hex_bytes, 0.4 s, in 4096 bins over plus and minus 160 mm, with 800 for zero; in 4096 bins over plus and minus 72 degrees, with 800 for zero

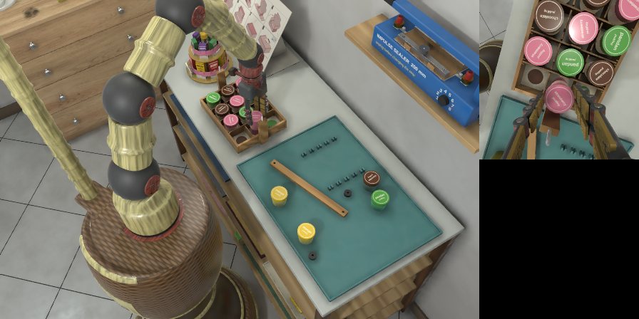R -49 1268 1074, 0 100 -1, 59 0 81, 52. Base. Camera 2199, -7 82 57, 100 8 0

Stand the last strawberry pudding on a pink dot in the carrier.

80180796D7FD7FE800A2A800800800
